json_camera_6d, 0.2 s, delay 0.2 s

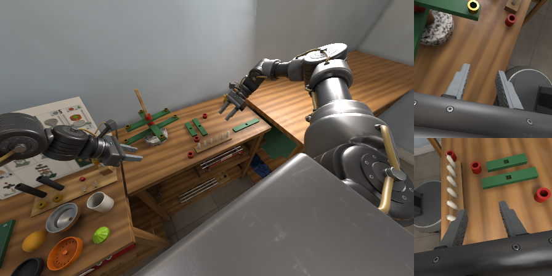R 92 -124 742, -63 71 30, -49 -67 56, 52. L -280 64 544, 44 25 86, 64 58 -50, 43. Camera 591, 0 -65 -76
{"right": {"position": [0.092, -0.124, 0.742], "rotation": [-0.603, -0.210, -0.769, -0.486, -0.668, 0.564], "gripper": 0.052}, "left": {"position": [-0.280, 0.064, 0.544], "rotation": [0.626, -0.773, -0.102, 0.641, 0.584, -0.497], "gripper": 0.043}}

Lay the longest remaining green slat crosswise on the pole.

{"right": {"position": [0.199, -0.117, 0.780], "rotation": [-0.617, -0.200, -0.761, -0.489, -0.660, 0.570], "gripper": 0.052}, "left": {"position": [-0.280, 0.064, 0.544], "rotation": [0.625, -0.774, -0.101, 0.642, 0.584, -0.497], "gripper": 0.043}}
